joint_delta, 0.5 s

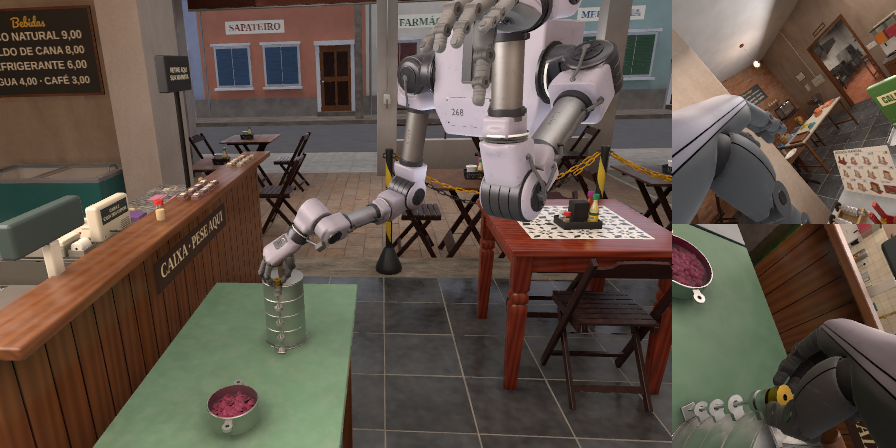R joints -8 10 95 -19 -57 19, 417 -408 1021, -10 -30 -95, 96 -26 -1, 18, tips 17 32 123, 22 65 125, 5 65 125, -11 40 63, -27 38 56. L joints 52 3 126 0 -106 0, 566 291 1588, 56 5 -82, -82 -2 -57, 96, tips 15 12 123, 26 -105 124, 5 -106 125, -16 -106 122, -40 -102 103. Torso joints 748. Base. Camera 1082 676 1601, -60 -74 -31, -77 64 -3

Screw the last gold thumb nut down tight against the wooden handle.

R445598559770599197503t497498501i500502501m500500500r500501496l500501498 L500499500498500499500
